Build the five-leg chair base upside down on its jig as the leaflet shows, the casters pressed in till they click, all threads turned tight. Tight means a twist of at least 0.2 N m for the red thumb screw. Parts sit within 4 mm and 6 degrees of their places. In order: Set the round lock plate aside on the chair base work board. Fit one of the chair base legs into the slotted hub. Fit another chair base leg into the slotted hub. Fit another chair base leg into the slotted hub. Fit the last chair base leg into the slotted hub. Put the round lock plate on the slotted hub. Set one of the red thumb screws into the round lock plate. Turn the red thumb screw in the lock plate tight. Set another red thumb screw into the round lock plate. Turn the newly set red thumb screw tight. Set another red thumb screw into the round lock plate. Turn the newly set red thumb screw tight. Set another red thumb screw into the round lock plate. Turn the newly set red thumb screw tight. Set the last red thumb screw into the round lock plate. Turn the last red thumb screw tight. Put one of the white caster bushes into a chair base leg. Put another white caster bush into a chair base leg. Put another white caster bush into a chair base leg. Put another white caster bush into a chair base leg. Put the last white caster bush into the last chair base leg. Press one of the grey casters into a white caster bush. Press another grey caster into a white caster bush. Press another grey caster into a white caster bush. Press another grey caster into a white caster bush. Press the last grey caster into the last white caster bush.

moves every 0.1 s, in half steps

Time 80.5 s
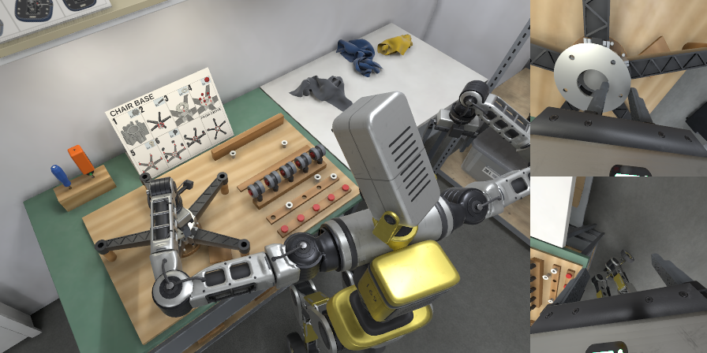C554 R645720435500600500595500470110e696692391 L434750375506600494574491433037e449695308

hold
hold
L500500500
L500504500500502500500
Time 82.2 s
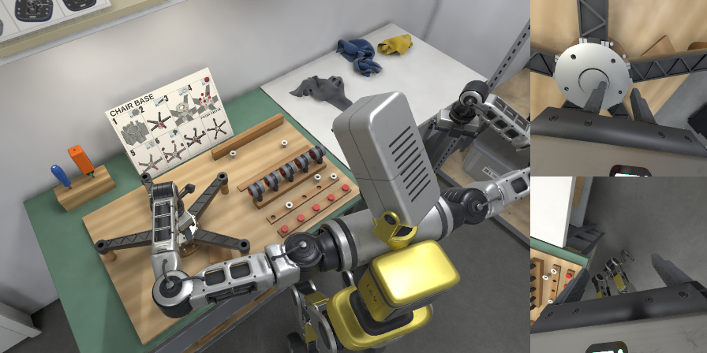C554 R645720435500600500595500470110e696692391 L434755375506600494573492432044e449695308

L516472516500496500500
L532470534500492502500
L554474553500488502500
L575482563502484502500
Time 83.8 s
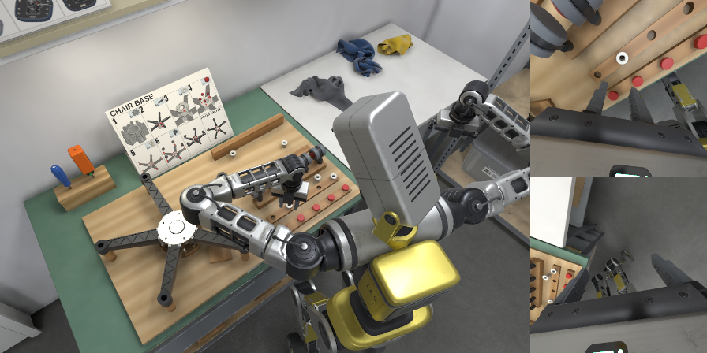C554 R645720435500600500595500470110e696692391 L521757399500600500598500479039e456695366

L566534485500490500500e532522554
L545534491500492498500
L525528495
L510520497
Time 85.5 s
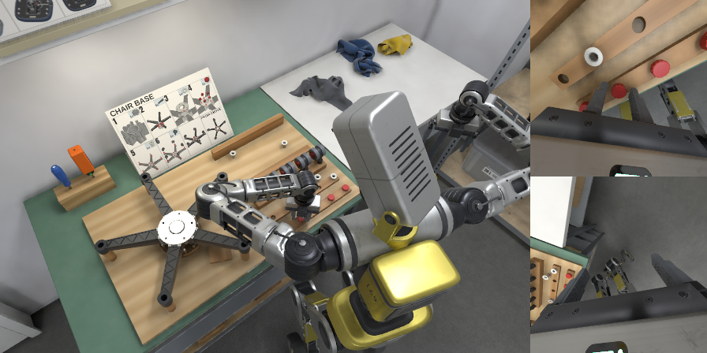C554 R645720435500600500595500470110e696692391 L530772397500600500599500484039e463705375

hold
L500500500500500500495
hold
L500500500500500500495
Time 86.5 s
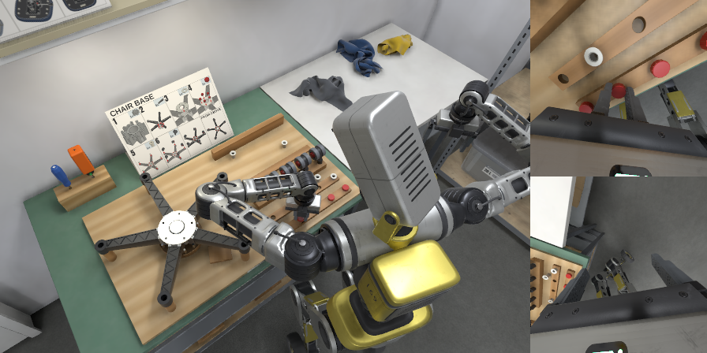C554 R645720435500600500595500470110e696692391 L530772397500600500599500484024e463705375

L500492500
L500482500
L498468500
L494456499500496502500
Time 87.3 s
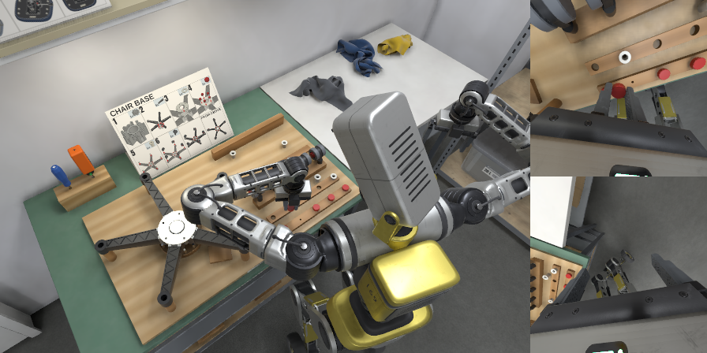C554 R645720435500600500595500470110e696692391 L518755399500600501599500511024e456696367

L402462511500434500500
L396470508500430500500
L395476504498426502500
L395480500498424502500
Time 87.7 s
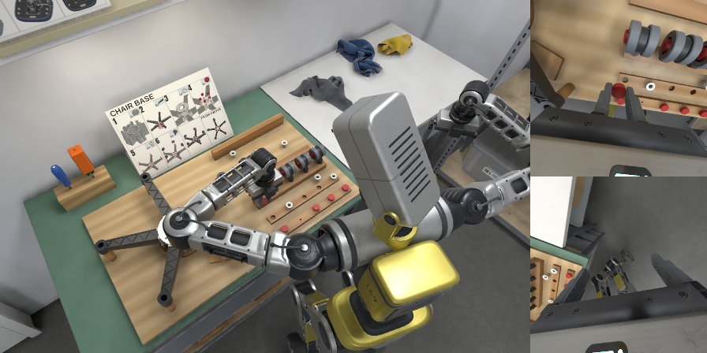C554 R645720435500600500595500470110e696692391 L498749400500600500583500555024e449693348

L396484496500424502500
L398486492502424500500
L399488488500424500500
L401490485500424502500
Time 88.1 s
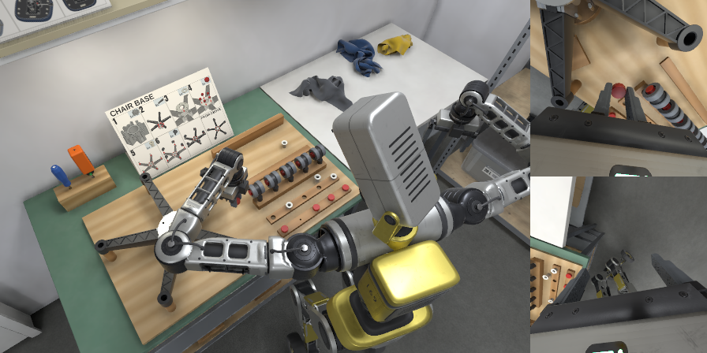C554 R645720435500600500595500470110e696692391 L475746399501600500538500592024e446694333

L404494481500422502500
L404496475500422500500
L407496469500422500500
L409498465500422502500
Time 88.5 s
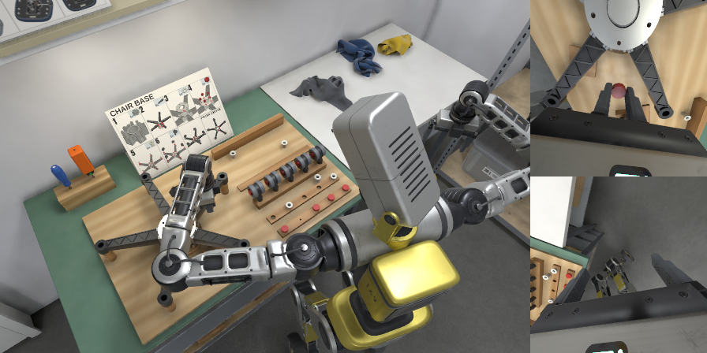C554 R645720435500600500595500470110e696692391 L452744392500600500471500596024e447694322

L414500462500422502500
L414502458500422500500
L417504454500420500500
L421508451500422502500
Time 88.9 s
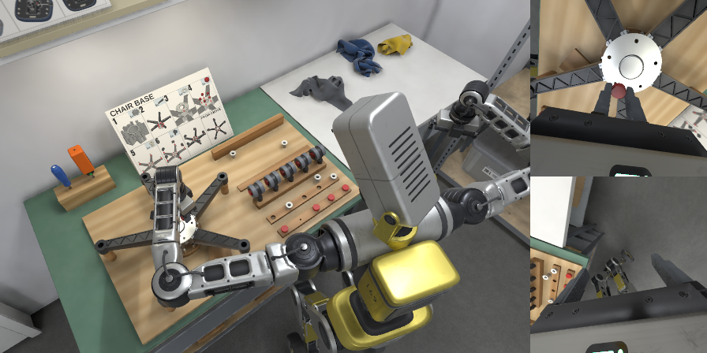C554 R645720435500600500595500470110e696692391 L433745383501600500421500562024e448695313

L431510452500432502500
L443510457500442500500
L456510465500454500500
L469512472500464502500
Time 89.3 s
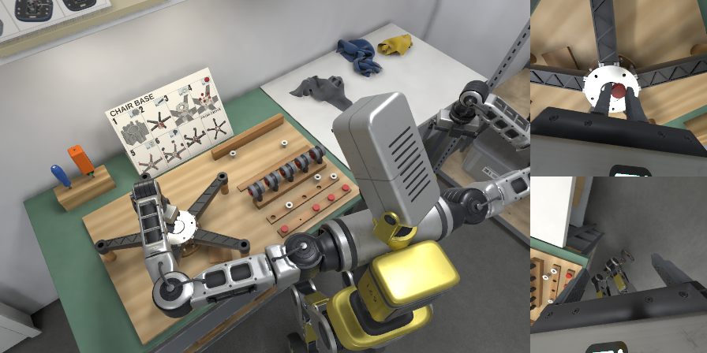C554 R645720435500600500595500470110e696692391 L421747374500600500403500524024e449695308

L480512482500478502500
L489510489500488500500
L494506495
hold
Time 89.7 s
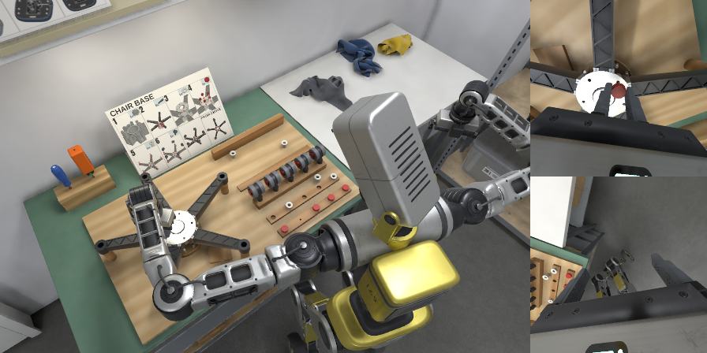C554 R645720435500600500595500470110e696692391 L419749372500600500401500516024e450695306

hold
L502502500
L502504500
L500506500
L500508502
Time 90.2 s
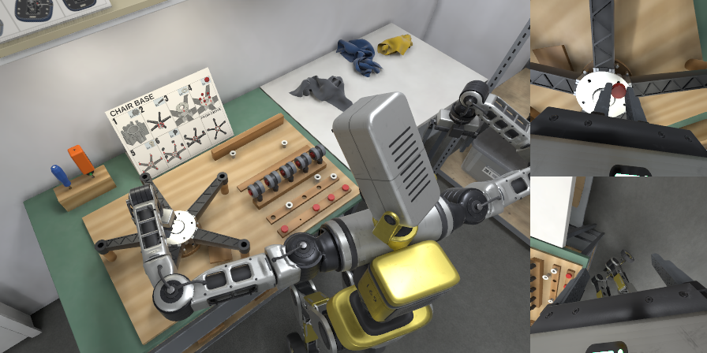C554 R645720435500600500595500470110e696692391 L419750372500600500401500516024e450695306

L500512502
L500516500
L500514500
L500512500
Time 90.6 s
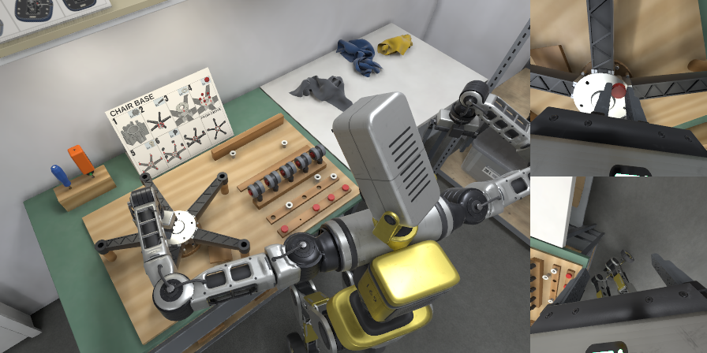C554 R645720435500600500595500470110e696692391 L419753372500600500401500516024e450695307

L500508500
L500504500
hold
hold
L500502500500498500490
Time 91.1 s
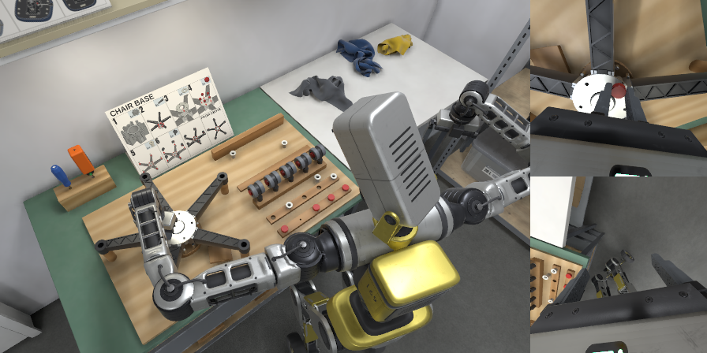C554 R645720435500600500595500470110e696692391 L419754372500600500401500516024e450695307

L500502500500504500500
L500504500500528500500
L500508502500556500500
L500508502500582500500
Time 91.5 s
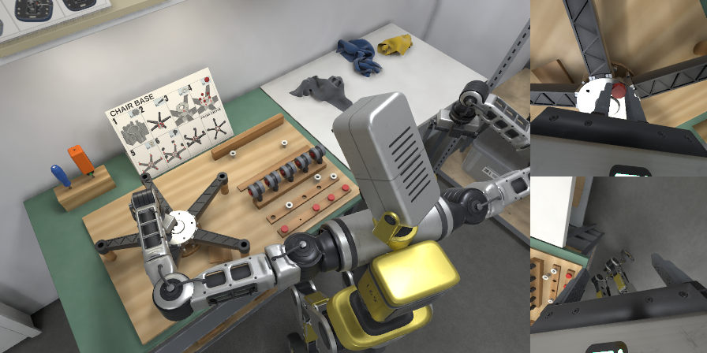C554 R645720435500600500595500470110e696692391 L419755372500600500410500544024e450695307

L500506502500600500500
L500506502500608500500
L500506502500610500500
L500506502500610500500
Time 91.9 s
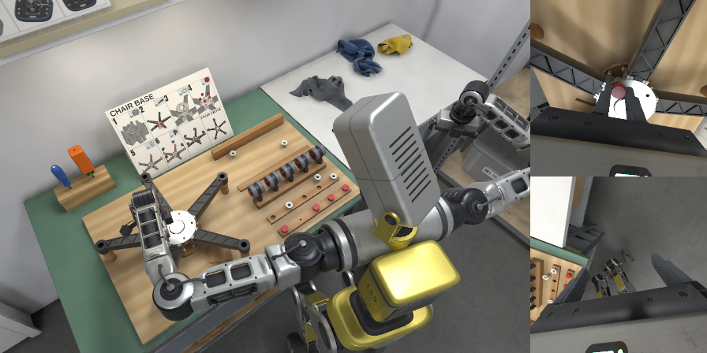C554 R645720435500600500595500470110e696692391 L419755372500600500471500596024e450695307

L500506502500610500500
L500506502500612500500
L500506502500612500500
L500506502500610500500
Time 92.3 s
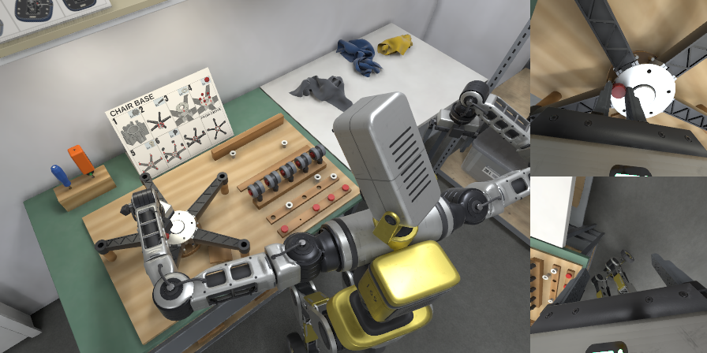C554 R645720435500600500595500470110e696692391 L419755372500600500552500586024e450695307

L500506502500610500500
L500506500500610500500
L500506500500610500500
L500506500500610500500
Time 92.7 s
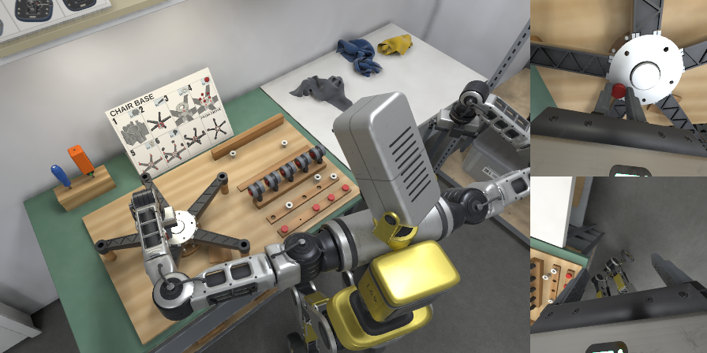C554 R645720435500600500595500470110e696692391 L419755372500600500598500519024e450694307

L500506500500610500500
L500506500500610500500
L500506500500610500500
L500506500500612500500
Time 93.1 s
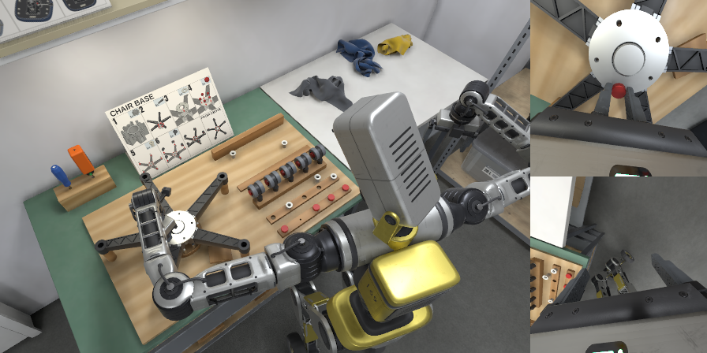C554 R645720435500600500595500470110e696692391 L419755372500600500580500440024e450694307

L500506500500612500500
L500506502500610500500
Re500500498 L500504502500610500500e500508500
L500504502500610500500
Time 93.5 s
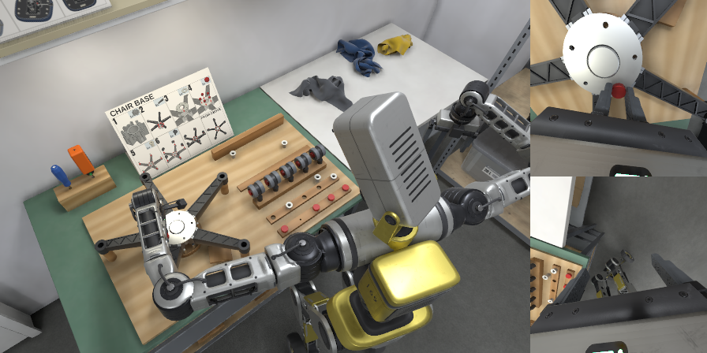C554 R645720435500600500595500470110e696692391 L419755372500600500511500401024e450695307

L500502502500616500500
L500502502500614500500
L500502502502606500500
L500500502502582500500
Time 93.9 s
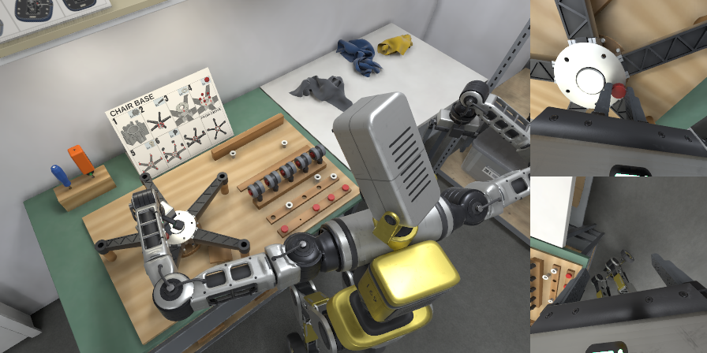C554 R645720435500600500595500470110e696692391 L419755372500600500435500424024e450695307

L500500502500554500500
L500500502500528500500
hold
hold
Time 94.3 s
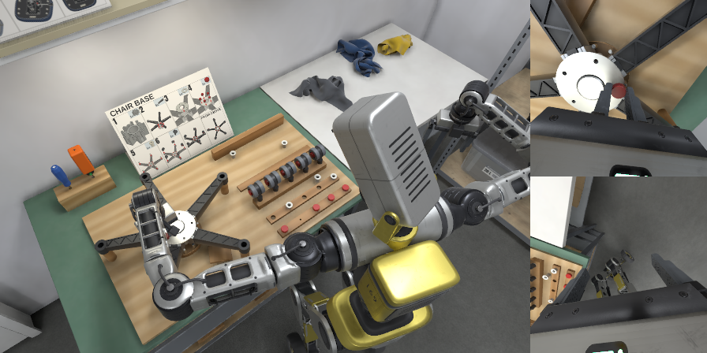C554 R645720435500600500595500470110e696692391 L419755372500600500422500437024e450695307

L500500502500500500510
L500500502500500500508
hold
L500498500
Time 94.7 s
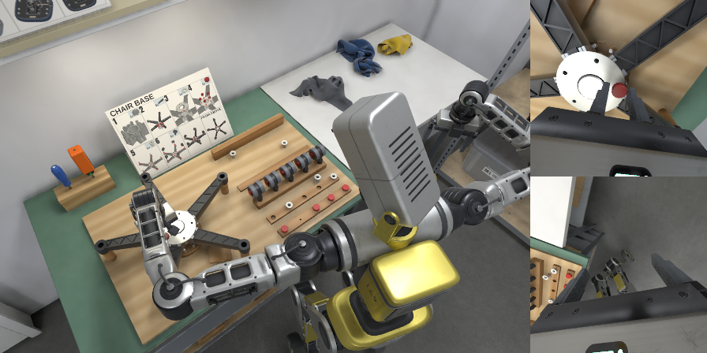C554 R645720435500600500595500470110e696692391 L419755372500600500422500437032e450695307

L500498500500494500500
L500500500500470500500
L500500500500440500500
L500500500500412500500
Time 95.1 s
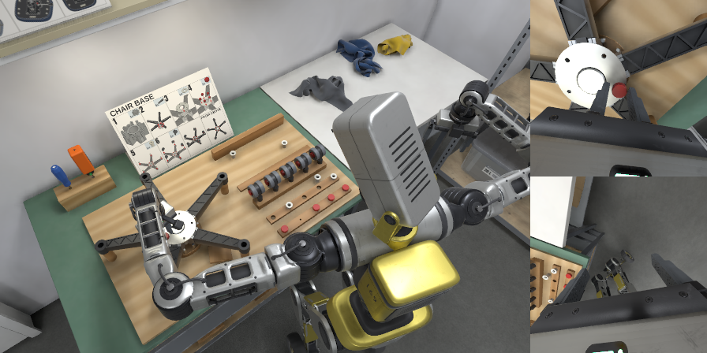C554 R645720435500600500595500470110e696692391 L419755372500600500446500416032e450695307

L500500500500394500500
L500500500500384500500
L500500500500382500500
L500500500500384500500
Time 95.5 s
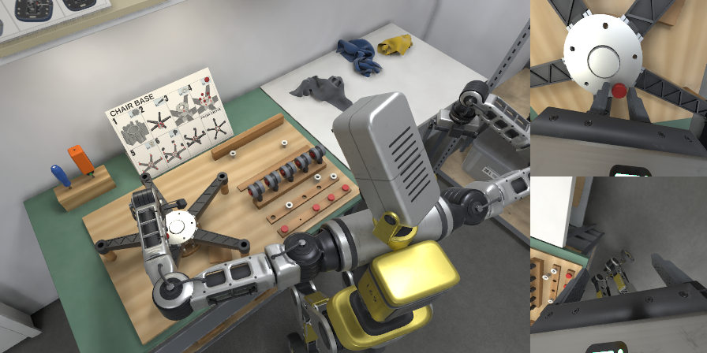C554 R645720435500600500595500470110e696692391 L419755372500600500530500405032e450695307

L500500500500384500500
L500500498500382500500
L500500498500382500500
L500500500500382500500
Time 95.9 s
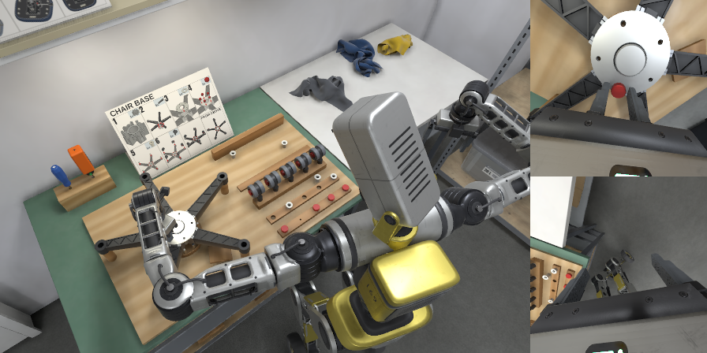C554 R645720435500600500595500470110e696692391 L419755372500600500589500454032e450694307

L500502502500384500500
L500502500500384500500
L500500500500382500500
L500498500500382500500
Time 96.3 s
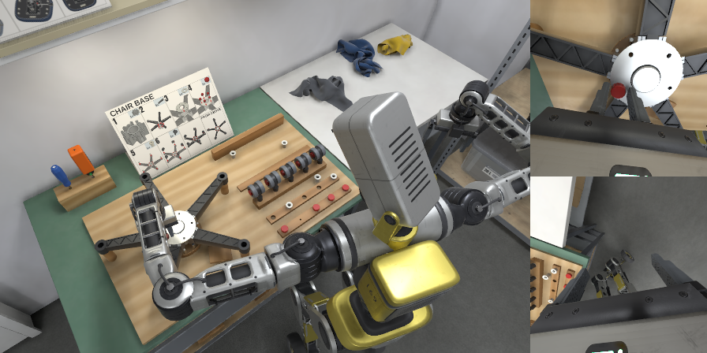C554 R645720435500600500595500470110e696692391 L419755372500600500586500551032e450694307

L500500500500384498500
Re500500498 L500500500500384498500e500508500
L500500500500382500500
L500498502500376502500
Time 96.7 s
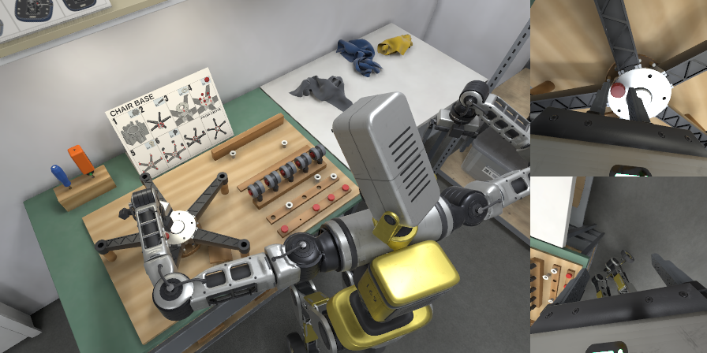C554 R645720435500600500595500470110e696692391 L419755372500600500514500599032e450695307

L500502500500386500500
L500502500502414500500
L500500500500442500468
L500498500500470500500
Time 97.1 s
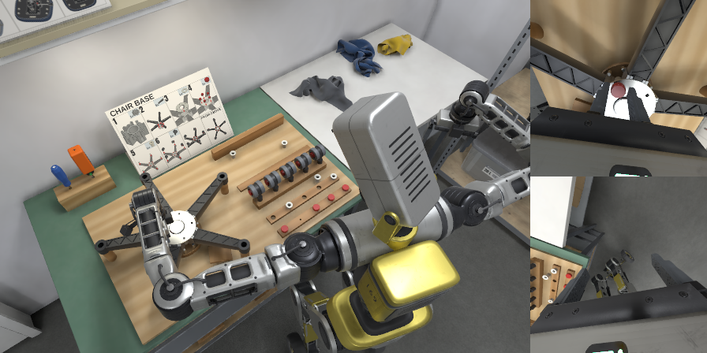C554 R645720435500600500595500470110e696692391 L419755372500600500458500591032e450695307

L500500500
hold
hold
hold
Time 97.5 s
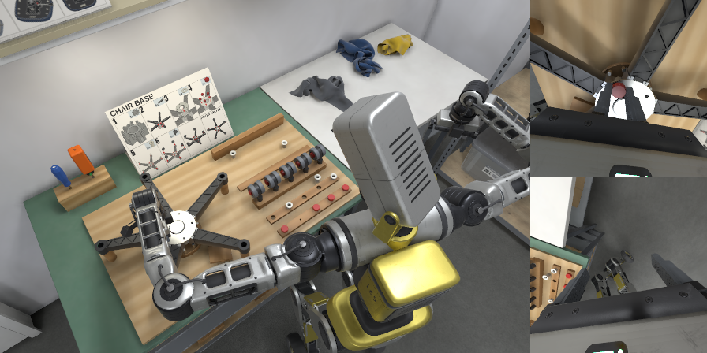C554 R645720435500600500595500470110e696692391 L419755372500600500457500590024e450695307

L500500500500506500500
L500500500500530500500
L500502502500560500500
L500502502500588500500
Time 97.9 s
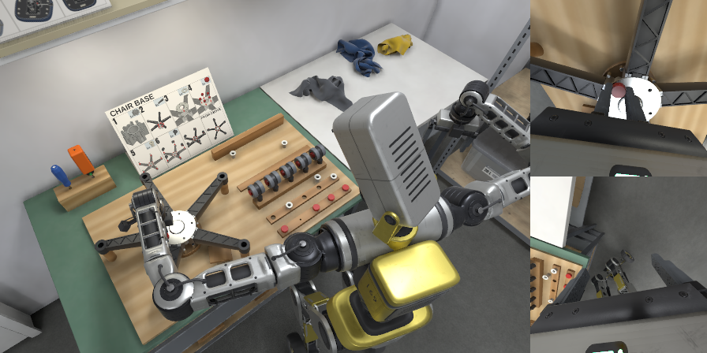C554 R645720435500600500595500470110e696692391 L419755372500600500488500599024e450695307

L500504502500608500500
L500504500500616500500
L500504500500616500500
L500504502500616500500
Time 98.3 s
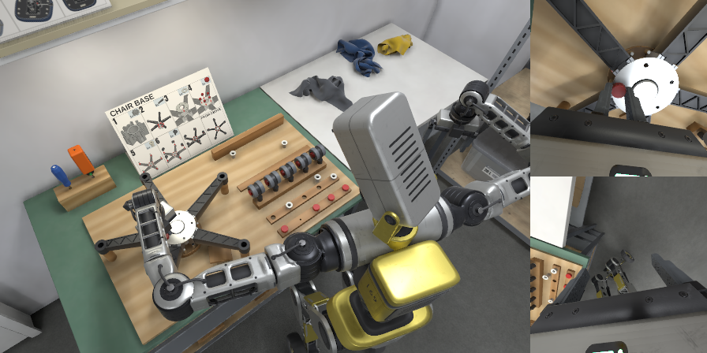C554 R645720435500600500595500470110e696692391 L419755372500600500568500573024e450695307

L500504502500618500500
L500504502500618500500
L500504502500618500500
L500504502500618502500
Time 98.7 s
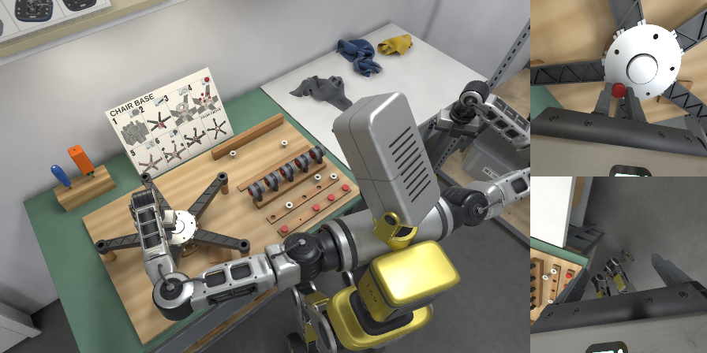C554 R645720435500600500595500470110e696692391 L419755372500600500600500492024e450694307

L500504502500618502500
L500504502500616500500
L500504502500616500500
L500504502500618500500
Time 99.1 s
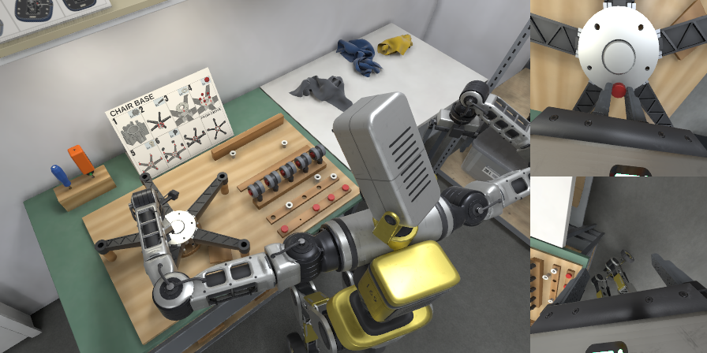C554 R645720435500600500595500470110e696692391 L419755372500600500557500418024e450694307

L500504502500618500500
L502504502500618500500
L502502502500618500500
L502502502500618500500e500506498
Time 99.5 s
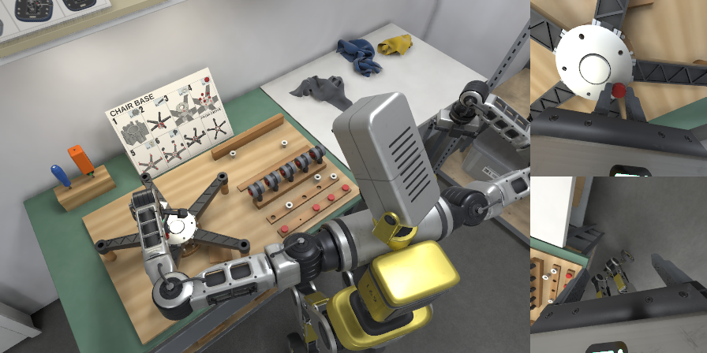C554 R645720435500600500595500470110e696692391 L419755372500600500471500404024e450694307

L500502500500612500500
L500500500500588500500
L500500502500558500500
L502500502500530500500
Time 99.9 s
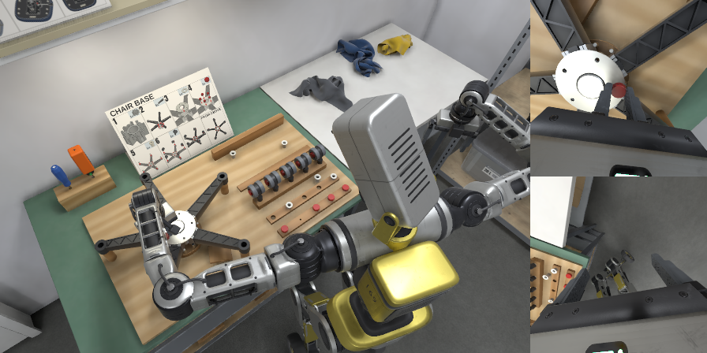C554 R645720435500600500595500470110e696693391 L419755372500600500425500434024e450695307

hold
hold
L500500500502500500510
L500500500502500500508
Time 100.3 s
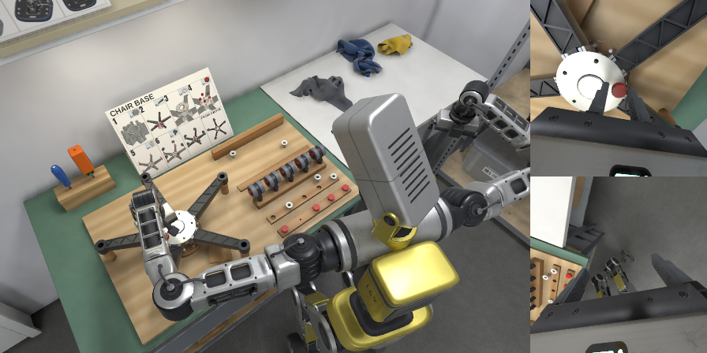C554 R645720435500600500595500470110e696693391 L419755372500600500422500437034e450695307

L500500500
hold
L500500500500494500500
L500500500500470500500
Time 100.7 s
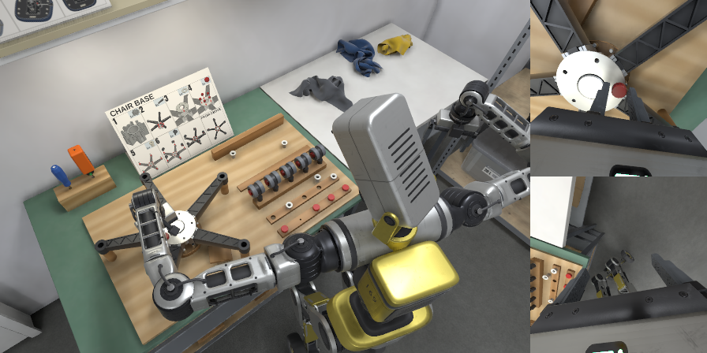C554 R645720435500600500595500470110e696693391 L419755372500600501425500434032e450695307

L500500500500440500500
L500500500500412500500
L500500500500392500500
L500500500500384500500
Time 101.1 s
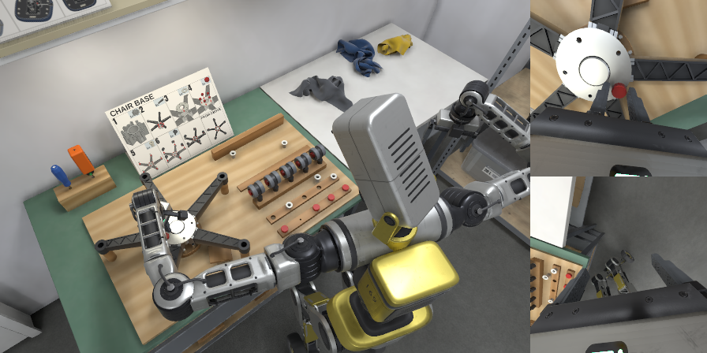C554 R645720435500600500595500470110e696693391 L419755372500600500475500403032e450694307

L500500500500382500500
L500500500500382498500
L500500500500384498500
L500500500500384500500
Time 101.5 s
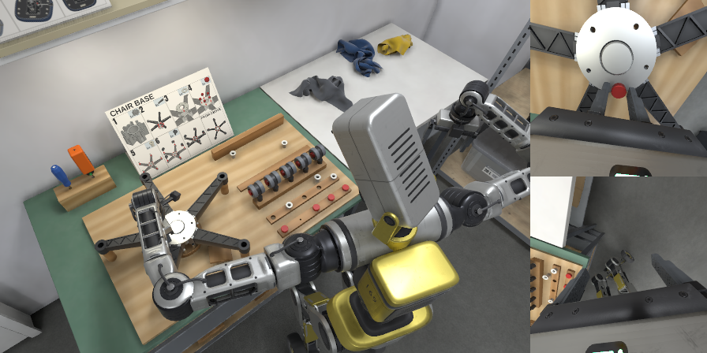C554 R645720435500600500595500470110e696693391 L419755372500600500569500427032e450694307

L500500500500382500500
L500500500500382500500
L500500500500384500500
L500500500500384498500
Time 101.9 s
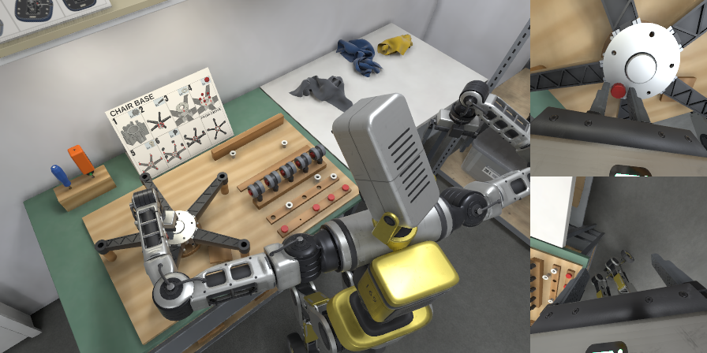C554 R645720435500600500595500470110e696693391 L419755372499600500600501497032e450694307

L500500500500382498500
L500502500500382500500
L500502500500384500500
L500500500500384500500
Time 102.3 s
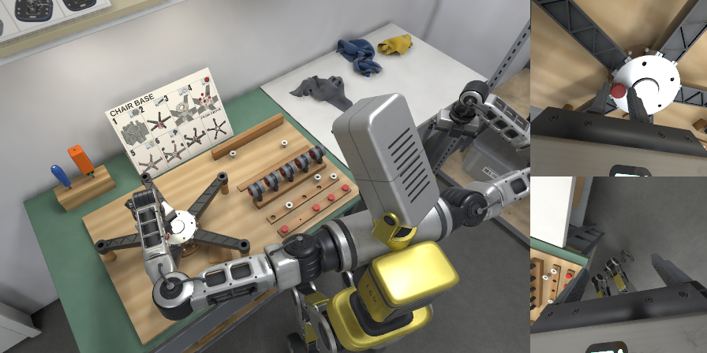C554 R645720435500600500595500470110e696693391 L419755372500600500565500576032e450694307

L500498500500382500500
L500500500500382500500
L500500500500388500500
L500500500502412500500
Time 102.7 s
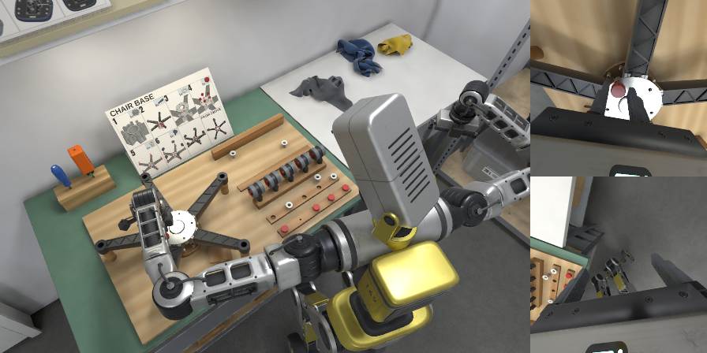C554 R645720435500600500595500470110e696693391 L419755372500600500475500597032e450694307

L500500500500442500468
L500500500500472500500
hold
hold
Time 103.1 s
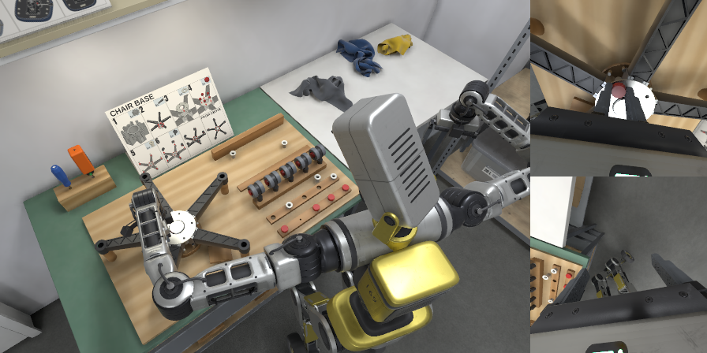C554 R645720435500600500595500470110e696693391 L419755372500600500457500590024e450694307

L500500500500504500500
L500502500500530500500
L500502500500560500500
L500502500500588500500
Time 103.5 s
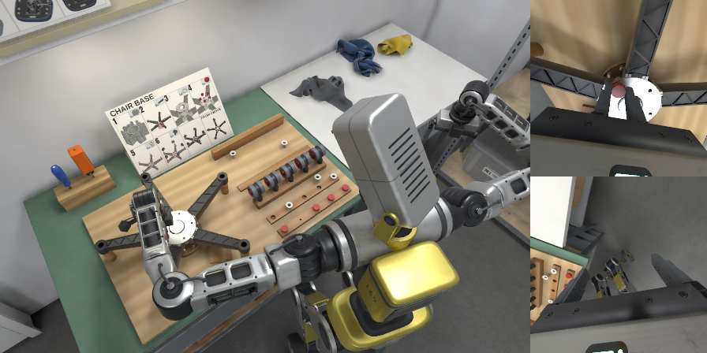C554 R645720435500600500595500470110e696693391 L419755372500600500487500599024e450694307

L500502502500608500500e498506500
L500502502500616500500
L500502502500618500500
L500502500500618500500
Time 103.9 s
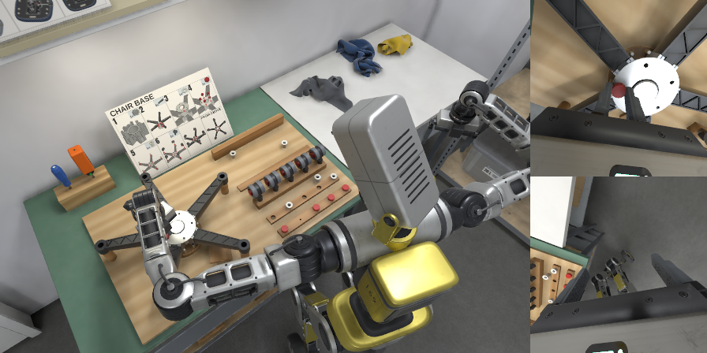C554 R645720435500600500595500470110e695693392 L419755372500600500568500573024e450694307

L500502500500616500500
L500502502500616500500
L500502502500618500500
L500502502500618500500
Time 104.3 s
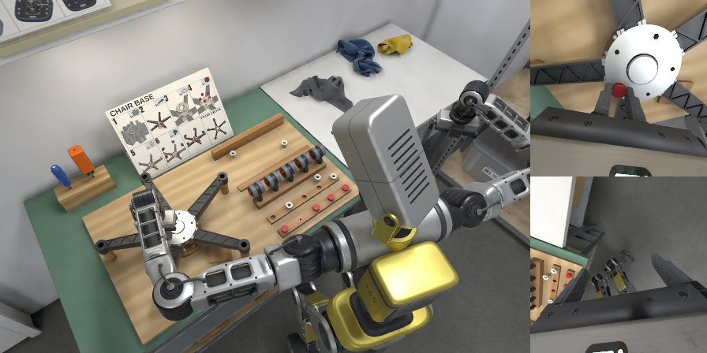C554 R645720435500600500595500470110e695693392 L419755372500600500600500504024e450694307

L500502502500618500500
L500502502500618500500
L502502502500616500500
L502502502500616500500
